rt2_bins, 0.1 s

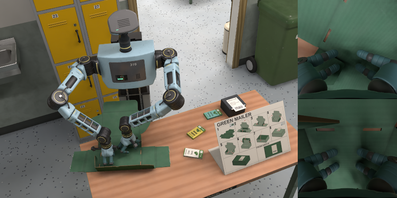R 398 -154 797, 0 0 -100, -100 3 0, 37, tips 19 -26 111, 19 26 111, -19 26 111, -19 -26 111. L 344 -36 812, 0 0 -100, 54 -84 0, 36, tips 18 26 111, 19 -26 110, -19 -25 109, -19 26 111. Base. Camera 1525 137 2223, -76 -2 -65, 4 100 -8

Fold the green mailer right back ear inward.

0 128 128 128 128 128 128 152 128 128 128 128 128 128 128 128 128 128 128 128 131 131 132 126 127 128 173 128 128 128 128 128 128 128 128 128 128 128 128 128 128 128
